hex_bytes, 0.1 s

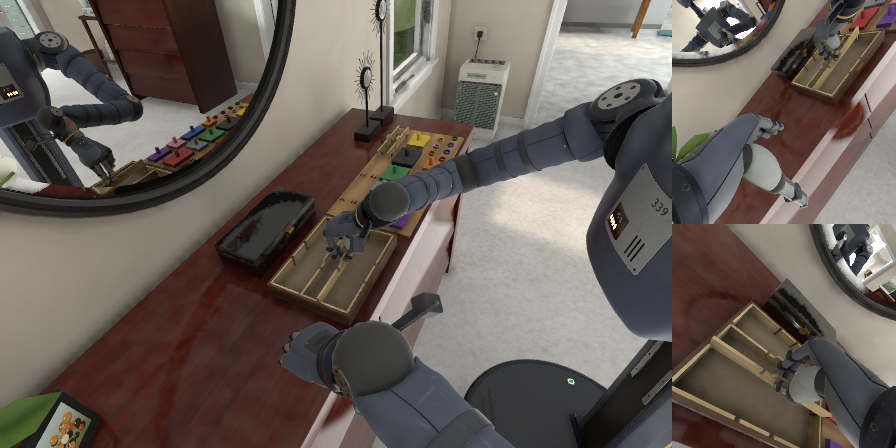R -36 613 600, 1 100 9, -88 -4 48, 1, tips 15 38 125, 24 55 125, 6 54 125, -10 43 56, -22 42 51. L -50 510 262, 0 100 0, 64 0 -77, 96, tips 15 12 123, 21 -106 124, 4 -106 125, -13 -107 122, -28 -104 102. Base. Camera 1461, -6 65 76, 100 9 0

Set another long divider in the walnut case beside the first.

7FB80481A814825801FFF800800800800800800800800800800800800800800800800800800800800800000800800800800800800800800800800800800800800800800800800
